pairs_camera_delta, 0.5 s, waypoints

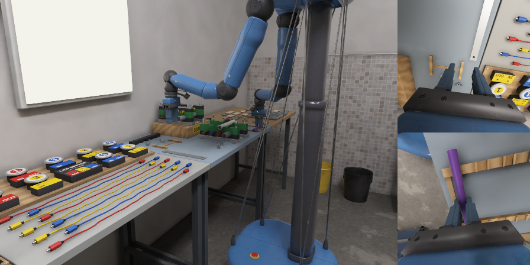R 414 -41 2004, 1 97 24, -86 -11 50, 15. L -141 -62 1523, 1 97 24, -51 21 -83, 42. Base. Camera 456, -1 -97 -23

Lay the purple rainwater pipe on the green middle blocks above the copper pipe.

R: position x=-14 y=-25 z=-13 rotation rx=+0.1 ry=+0.0 rz=+0.1 grip=-15 | L: position x=+0 y=+0 z=+0 | base forward=+0 left=+0 turn_left=+0.0
